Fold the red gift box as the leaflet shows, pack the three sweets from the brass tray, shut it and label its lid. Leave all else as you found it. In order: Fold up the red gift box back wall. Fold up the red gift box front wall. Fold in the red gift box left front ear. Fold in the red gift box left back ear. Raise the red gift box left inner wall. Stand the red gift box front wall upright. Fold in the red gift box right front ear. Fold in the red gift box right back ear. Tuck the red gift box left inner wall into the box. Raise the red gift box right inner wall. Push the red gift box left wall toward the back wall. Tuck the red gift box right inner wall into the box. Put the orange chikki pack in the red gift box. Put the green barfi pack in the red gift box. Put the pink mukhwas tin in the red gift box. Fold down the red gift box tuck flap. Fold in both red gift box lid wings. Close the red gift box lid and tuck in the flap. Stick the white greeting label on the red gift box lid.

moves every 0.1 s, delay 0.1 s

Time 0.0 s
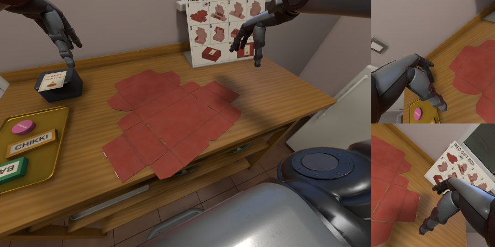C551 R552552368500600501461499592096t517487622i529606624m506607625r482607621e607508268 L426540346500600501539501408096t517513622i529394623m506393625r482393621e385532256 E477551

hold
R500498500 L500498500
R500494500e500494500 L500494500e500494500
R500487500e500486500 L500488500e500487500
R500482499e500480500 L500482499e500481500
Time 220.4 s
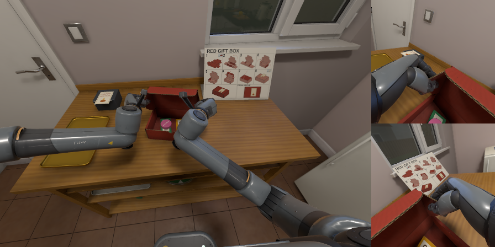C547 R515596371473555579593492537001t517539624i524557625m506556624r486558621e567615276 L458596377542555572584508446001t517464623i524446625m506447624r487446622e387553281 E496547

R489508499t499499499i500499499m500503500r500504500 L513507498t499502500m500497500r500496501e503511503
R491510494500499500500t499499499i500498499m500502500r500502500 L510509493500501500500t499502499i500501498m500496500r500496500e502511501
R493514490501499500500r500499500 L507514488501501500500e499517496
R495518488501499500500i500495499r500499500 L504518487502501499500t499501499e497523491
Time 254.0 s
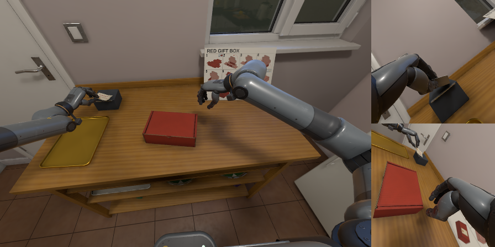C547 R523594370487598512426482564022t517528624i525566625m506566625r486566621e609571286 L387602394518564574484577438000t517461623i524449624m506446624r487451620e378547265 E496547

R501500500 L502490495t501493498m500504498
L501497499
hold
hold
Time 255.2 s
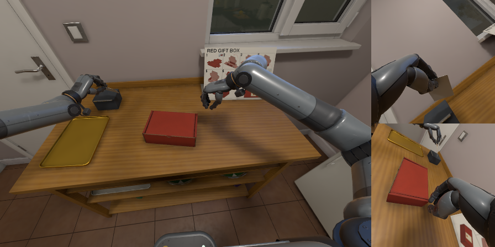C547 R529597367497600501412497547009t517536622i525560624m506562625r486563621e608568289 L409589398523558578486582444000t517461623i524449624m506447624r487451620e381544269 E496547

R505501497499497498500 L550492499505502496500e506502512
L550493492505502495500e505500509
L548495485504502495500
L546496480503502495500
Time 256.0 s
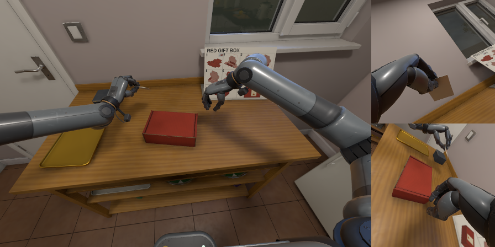C547 R530597367500600500410500544015t517531623i525563624m506563625r486563621e608567290 L451584385534544583496589454000t517461623i524449624m506447624r487451620e383544273 E496547

L539506466501501496500
L538508466500501496500e505507509
L538511467499501497500e507508512
L539513469499501498500e508513514
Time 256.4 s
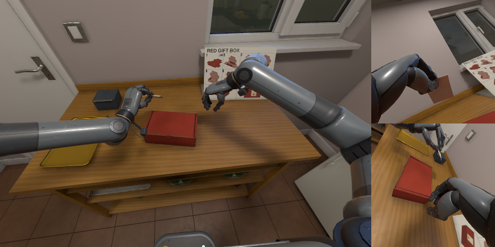C547 R530598367500600500410500544015t517531623i525563624m506563625r486563621e608567290 L468587370538542583502589454000t517462623i524450625m506448624r487451620e385547277 E496547

L539518471499500498500e511520517
L537519474499500498500e514520519
L530517480498500499500e514518516
L522512487
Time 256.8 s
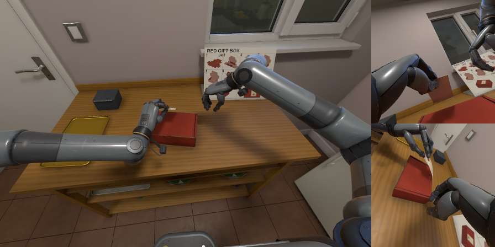C547 R530598367500600500410500544015t517531623i525563624m506563625r486563621e608567290 L484595357539542582504588453000t517462623i524450625m506448624r487451620e391556284 E496547

L511507493
L503502498
hold
hold
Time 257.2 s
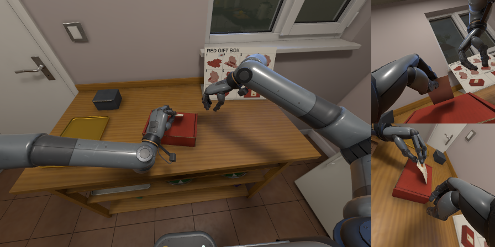C547 R530597367500600500410500544015t517531623i525563624m506563625r486563621e608567290 L488597355539543582504588452000t517462623i524450625m506448624r487451620e392558286 E496547

hold
hold
hold
R500501500
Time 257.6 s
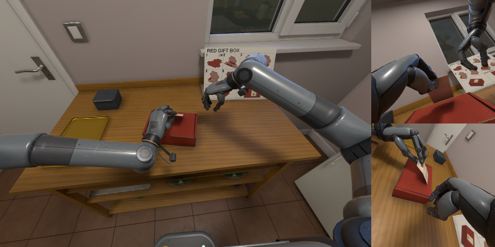C547 R530598367500600500410500544015t517531623i525563624m506563625r486563621e608567290 L488597355539543582504588452000t517462623i524450625m506448624r487451620e392558286 E496547

hold
hold
hold
L500504504500501500500
L501508507500502500500
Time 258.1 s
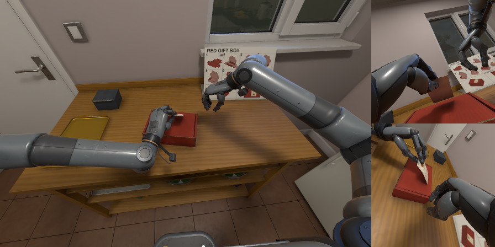C547 R530598367500600500410500544015t517531623i525563624m506563625r486563621e608567290 L488597355539543582504588452000t517462623i524450625m506448624r487451620e392558286 E496547

L501512502500502500500
L499514495
L499515491501500500500
L499515490
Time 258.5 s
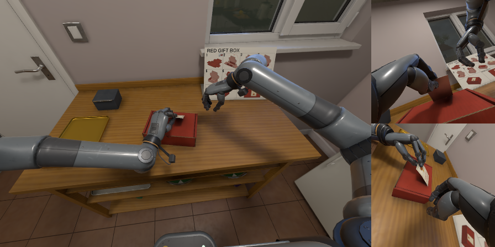C547 R530598367500600500410500544015t517531623i525563624m506563625r486563621e608567290 L489603355541543581503588452000t517462623i524450625m506448624r487451620e393562285 E496547

L499515491501500500500
L499515493501500500500
L499514494502500500500
L500512495
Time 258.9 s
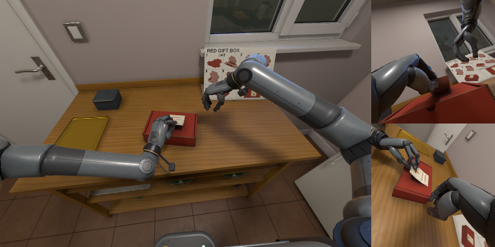C547 R530598367500600500410500544015t517531623i525563624m506563625r486563621e608567290 L488609352541541582503589454000t517462623i524450625m506448624r487451620e393567284 E496547

L500508497
hold
hold
hold
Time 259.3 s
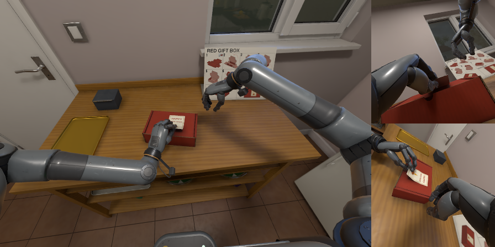C547 R530598367500600500410500544015t517531623i525563624m506563625r486563621e608567290 L488612351541540582503589455000t517462623i524450625m506448624r487451620e394569284 E496547

R489502501500498500500 L500499502
R477505502500497499500 L501500503
R464508504499495499500 L501500504e503497504
R455510505499494499500 L500500503
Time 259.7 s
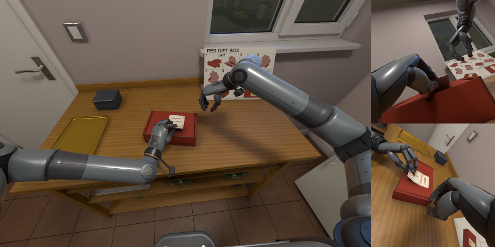C547 R523599368501600500409501541015t517531623i525563624m506563625r486563621e602569295 L488612352541540582503589455000t517462623i524450625m506448624r487451620e394568285 E496547

R451510506500493499500 L500500502
R451511505500493499500
R453513504500494499500
R457516504501495499500
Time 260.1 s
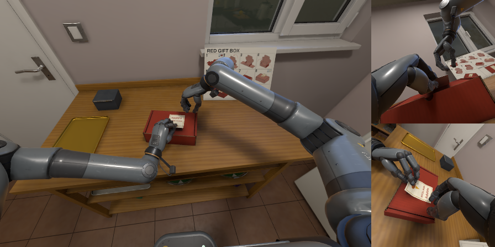C547 R502605370503600498405503531015t517531623i525563624m506563625r486563621e586572305 L489612352541540582503589455000t517462623i524450625m506448624r487451620e395568285 E496547

R469519503501496500500
R483519502
R495512500
hold
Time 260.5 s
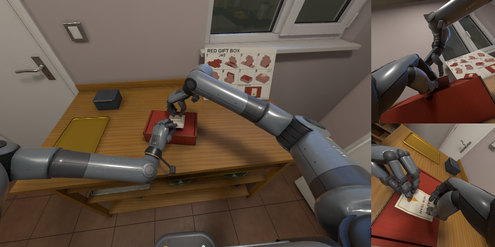C547 R491613371504600499404504527015t517531623i525563624m506563625r486563621e578575307 L489612352541540582503589455000t517462623i524450625m506448624r487451620e395568285 E496547

hold
R500500500
hold
R499503504
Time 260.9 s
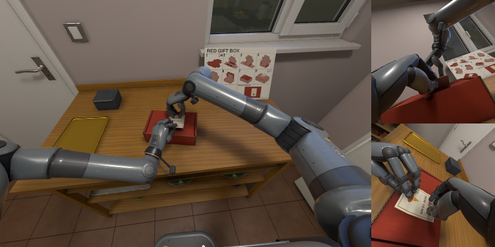C547 R491613371503600499404503527015t517531623i525563624m506563625r486563621e578575307 L489612352541540582503589455000t517462623i524450625m506448624r487451620e395568285 E496547

R498506508
R498508506
R499509501
R501507500
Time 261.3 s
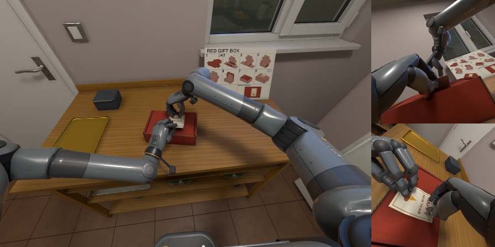C547 R490615374503600499404503527014t517531623i525562624m506561624r486563621e576575308 L489612352541540582503589455000t517462623i524450625m506448624r487451620e395568285 E496547

R502507500
Ri500501501m500503501
hold
Ri500502501m500504501 Lt501495499i500505498m500502499
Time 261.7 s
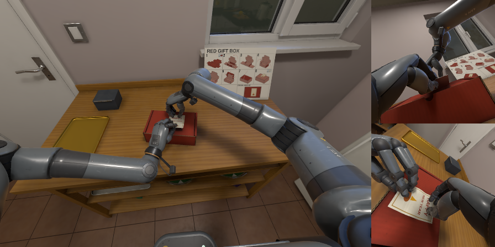C547 R490615374502600500404502527014t517531623i525562624m506561624r486563621e576576308 L489612352541540582503589455000t517462623i524450625m506448624r487451620e395568286 E496547

Rm500504501 Lt500498499i500502499m500501499
Ri500503501 Lt500501500i500499500m500499500r500499500
Lt500501500i500498500m500499500r500498500
Rm500503502 Lt500502500i500498500m500498500r500497500
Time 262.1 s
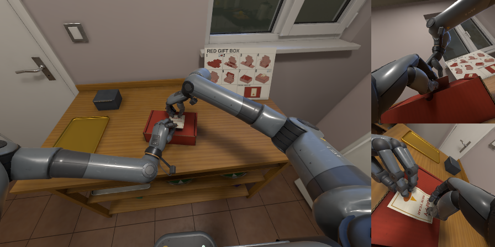C547 R490615374502600500404502527015t517531623i525562624m506563624r486563621e576576308 L489612352541540582503589455000t517463623i524449625m506447624r487450620e395568286 E496547

Ri500503501 Lt500503500i500497500m500497500r500497500
Lt500506500i501493500m500493500r499493500
Ri500504501 Lt501508500i501490500m500493500r499491500
Lt501507500i501492500m500494501r499492501
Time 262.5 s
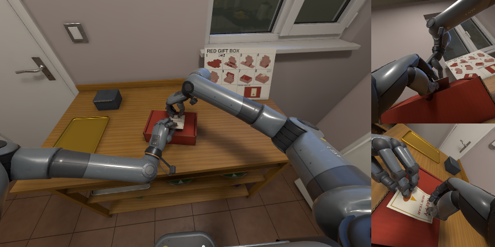C547 R490615374502600500404502527015t517531623i525562624m506563624r486563621e576576308 L489612352541540582503589455008t516468623i524444625m506442624r487445620e395568286 E496547

Lt501505500
Lt501504500
Lr500499500
Ri500505501 Lt501508501i500496500m500496500r500495500
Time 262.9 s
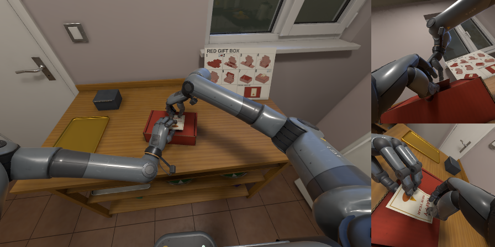C547 R490615374502600500404502527015t517531623i525562624m506563624r486563621e576576308 L488612353541540582503589455016t517471623i525438625m506438625r486438621e395568286 E496547

L500500501t501514500i501492500m500492500r499491500
Ri500505502 L500499501t501515500
Rm500502503 L501499502t501514500
L501500501t501512500i500499500r500499500
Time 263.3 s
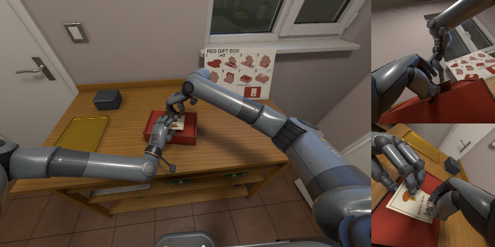C547 R490615374502600500404502527015t517531623i525562625m506563624r486563621e576576308 L488611353541540582503589455030t517478623i526430625m506431625r485430621e394567286 E496547

L500500501
L500500502t501508501
L500499502
Ri500504500m500504501 L500499502t500505501
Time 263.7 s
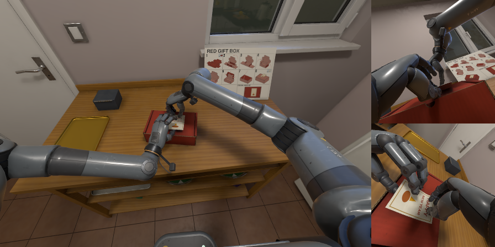C547 R490615374502600500404502527015t517531623i525563625m506562625r486563621e576576308 L489610354541540582503589455037t517484623i526430625m506430625r485430621e394567286 E496547

L500499502t500502500
L500500501t501500500
Lt500498500
Lt500497500
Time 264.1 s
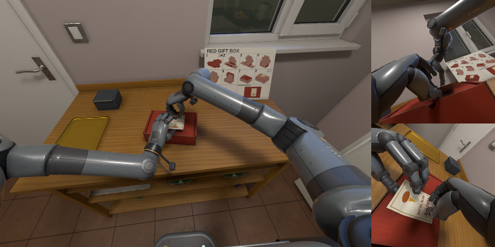C547 R490615374502600500404502527016t517531623i525564625m506563625r486563621e576576308 L488609354541540582503589455039t517486624i526430625m506430625r485430621e394566286 E496547

Lt500496500
Lt501495500
Ri500502501
Lt500496500
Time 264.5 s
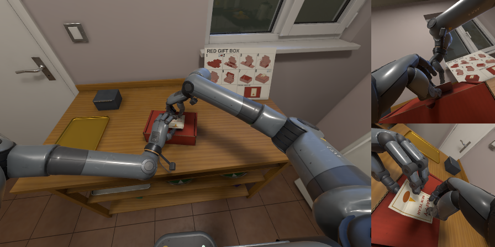C547 R490615374502600500404502527016t517531623i525564625m506563625r486563621e576576308 L489609354541540582503589455035t517482624i526430625m506430625r485430621e394566286 E496547

L499501502t500495500
L499501503
hold
Ri500501500
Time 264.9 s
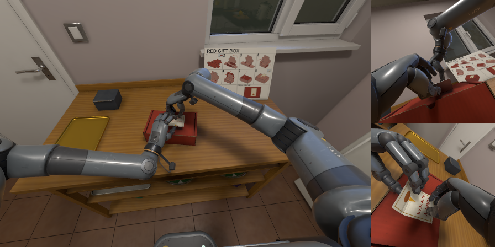C547 R490615374502600500404502527016t517531623i525564625m506563625r486563621e576576308 L488609354541540582503589455030t517477624i526430625m506430625r485430621e394566286 E496547

hold
hold
L500501496
L499500490
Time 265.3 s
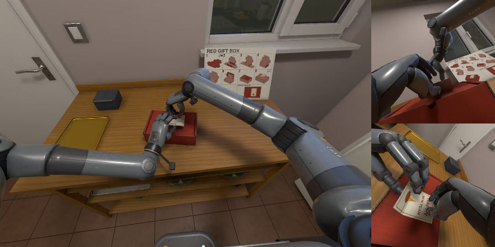C547 R490615374502600500404502527016t517531623i525564625m506563624r486563621e576576308 L488609354541540582503589455030t517476624i526430625m506430625r485430621e394566286 E496547

Ri500501500 L498500485
L498501482t499497500i500502500m500503500r500503500
Ri500500501 L498503481498500503500t499495500i500505500m500505500r500505500
Ri500500501 L498506482496499507500t500495500m500505500r500505500
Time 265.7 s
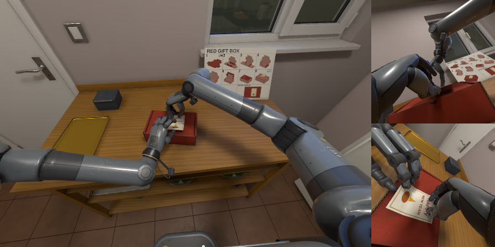C547 R490615374502600500404502527016t517531623i525564624m506563624r486563621e576576308 L488609347540541582502589454027t517475624i526431625m506432625r485431621e391566283 E496547

L499511485494498511500t500495500i500505500m500505500r500505500e498492501
L499514488492498514500t500497499i500502499m500501499
L500517490490498514500t501486496i499508498m500504498
L500519492489497513500t500498500i500501500m500501500r500501500
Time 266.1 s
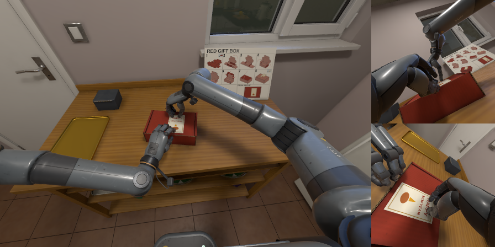C547 R490615374502600500404502527016t517531623i525563625m506563625r486563621e576576308 L486615340530555578489583446016t517469623i525437624m506437624r486437621e391563284 E496547

L501522497489495509500t501490497i500505499m500504499
L502522503491494505500t502484494i499509497m500506498
Ri500500499 L502517507494496502500t500505502i500498501m500499501
L501510508
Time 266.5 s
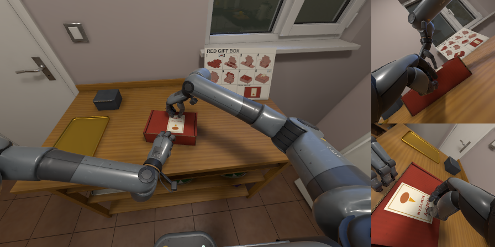C547 R490615374502600500404502527016t517531623i525563625m506563625r486563621e576576308 L487624339517568571484573434000t518455619i524444622m506442622r486437621e395566287 E496547

Lt499512504
hold
L500502504499500500500
Ri500500501 Lm500498501
Lr500499500
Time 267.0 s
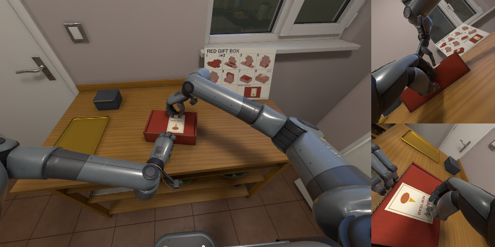C547 R490615374502600501404502527016t517531623i525563624m506563624r486563621e576576309 L487625340516569570484572433013t517468624i525438625m506439624r486438621e395567287 E496547

R501507499 Lm500497501
R501506495
R502505490 Lr500498500
R501505484 Lm500497501
R500505481e512501495
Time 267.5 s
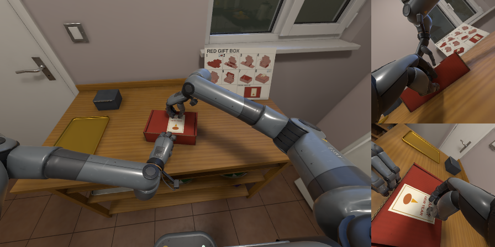C547 R490615371503600500404502527016t517531623i525563625m506564625r486563621e579577307 L487625340516569570484572433013t517468624i525438625m506438624r486437621e395567287 E496547

R500505479
R500505479 Lr500500501
R500505479
R499505479
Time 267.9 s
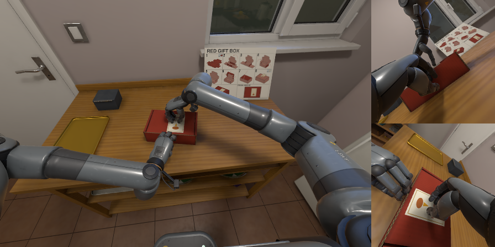C547 R490615363503600501404502527016t517531623i525563625m506564625r486563621e584577304 L487625340516569570484572433014t517468624i525438625m506438624r486437621e395566287 E496547

R500505481m500502502
R500504483m500501501 Lm500498501
R500504489 Lr500501499
hold
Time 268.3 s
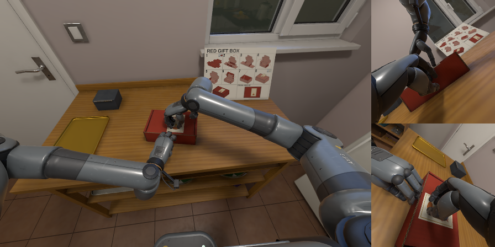C547 R489615355503600500404502527016t517531623i525563625m506563625r486563621e587578303 L487625340516569570484572433014t517468624i525438625m506438625r486437622e395566287 E496547

hold
hold
R500504496
R500504493 Lm500499501
hold
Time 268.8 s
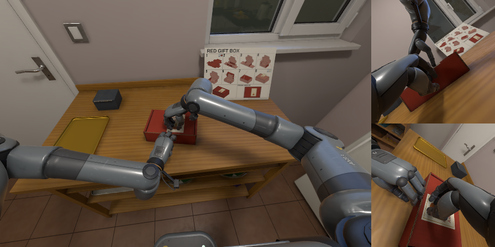C547 R489615354503600500404503527016t517531623i525563625m506563625r486563621e587579302 L487625340516569570484572433014t517468624i525438625m506438625r486438621e395566287 E496547

hold
hold
R502494501i500500499 L498500495m500499500
R506483503t500497501i500503500m500505501r500503500 L495498489500501500500t500502500i500498500m500497500r500498500
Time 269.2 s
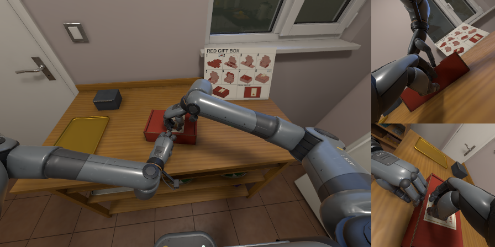C547 R489615353503600500404503527016t517531623i525563625m506564625r486563621e587578302 L487625339516569570484572433014t517468624i525438625m506437625r486438621e395566286 E496547

R515473505500503500500t500491501i501509500m500509500r499508500 L490495489501506499500t500508500i501493500m500493499r499492500
R526469506500506501500t500486500i501514500m500512499r499511500 L486494491502510498500t500513500i501488500m500488500r499489500e481478485
R538474506501508503500t500488500r499511500 L483493493503513498500m500491500r499489500e479474480
R548481507501510503500 L481492495503515498500e478475473
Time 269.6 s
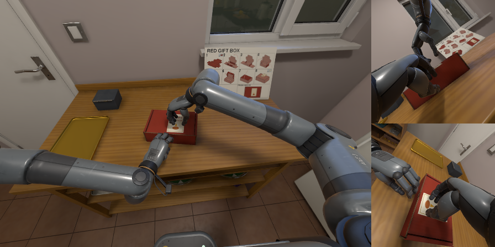C547 R498604355501600500406501533037t517521624i526574625m506574625r485573621e596573299 L482623335525568569478574436032t517477624i526429625m506428625r485429621e387558279 E496547

R551485507501511503500 L480492496503516498500e478476469
R548486507501511503500 L480492496503516498500e481479469
R539488505500509502500 L480492496503516498500e484483469
R528491504500506501500 L480493496502515499500
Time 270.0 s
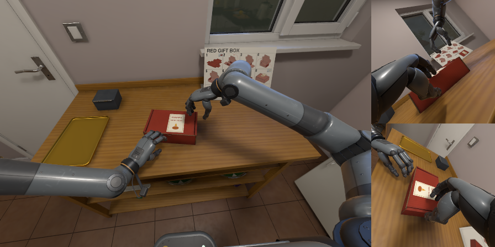C547 R519597358497600502412496548045t517516624i526577624m506577625r485578621e609569288 L474619333543564564465577447039t517481624i526425625m506425625r485424621e378549266 E496547

R514496503500503501500 L484496497502511499500
R504500501500501500500 L489498498502508499500
L495498499
hold
